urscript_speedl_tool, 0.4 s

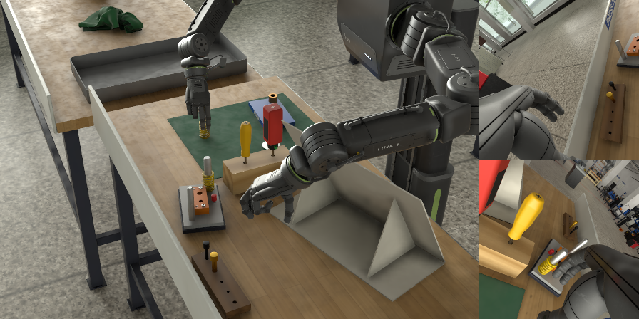R -103 937 1569, 2 100 -3, 11 -3 -99, 44, tips 13 11 105, 20 67 106, 6 68 106, -9 34 55, -18 33 50. L 50 797 987, 0 100 0, 96 0 -28, 56, tips 12 -5 105, 20 -74 106, 5 -74 106, -8 -34 56, -18 -33 50. Base. Camera 1093, 0 56 83, 100 1 0

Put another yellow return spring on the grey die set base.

speedl(in_tool([0.010, -0.218, 0.058, 0.00, -0.03, -0.15]), a=5) # right
rq_move(117) # right
set_thumb([0.000, 0.000, 0.000]) # right
set_index([0.000, 0.000, 0.000]) # right
set_middle([0.000, 0.000, 0.000]) # right
set_ring([0.000, 0.000, 0.000]) # right
set_little([0.000, 0.000, 0.000]) # right
speedl(in_tool([0.000, 0.000, 0.000, 0.00, 0.00, 0.00]), a=5) # left
rq_move(76) # left
set_thumb([0.000, 0.000, 0.000]) # left
set_index([0.000, 0.000, 0.000]) # left
set_middle([0.000, 0.000, 0.000]) # left
set_ring([0.000, 0.000, 0.000]) # left
set_little([0.000, 0.000, 0.000]) # left
set_base([0.000, 0.000, 0.000])
